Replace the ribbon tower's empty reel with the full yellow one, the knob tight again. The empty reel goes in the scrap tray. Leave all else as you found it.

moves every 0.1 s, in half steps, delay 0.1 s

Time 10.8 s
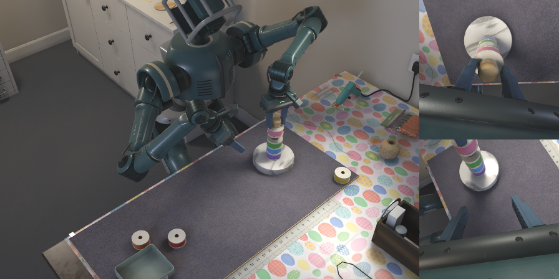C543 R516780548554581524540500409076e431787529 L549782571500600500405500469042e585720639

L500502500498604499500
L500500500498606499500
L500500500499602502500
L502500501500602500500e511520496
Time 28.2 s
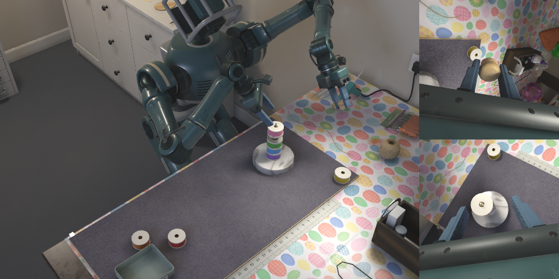C543 R547769567559580491485500401076e467767528 L608770579538579452546439436032e597722681

R526534515501520498500
R511524506500512500500
R502514501
hold
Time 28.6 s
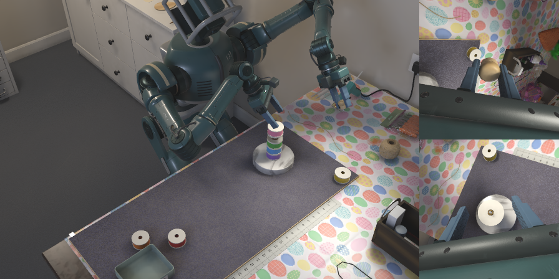C543 R552775570557580483472500404076e474764531 L608770579538579452546439436032e597723681

hold
hold
R502510501
R502524504
R502542504
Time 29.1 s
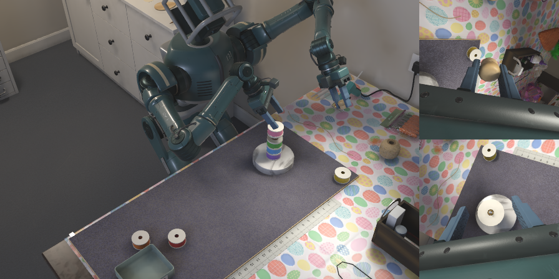C543 R552776570557580483472500404076e474765531 L608770579538579452546439436032e597723681

R502552501
R501544498
R500532500500500500472
R500516500500504500500
